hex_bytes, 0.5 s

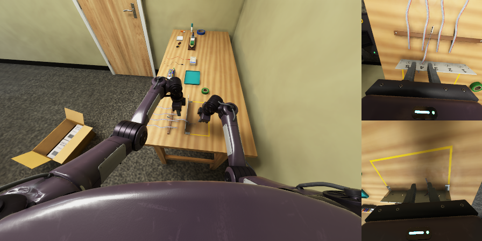R 128 642 441, -16 96 25, -21 21 -95, 30. L -9 609 467, 9 100 -1, 11 0 99, 30. Camera 729, 0 84 55, 100 0 0

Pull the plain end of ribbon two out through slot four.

8B17C9684800800800BB0800800800800800800BA2
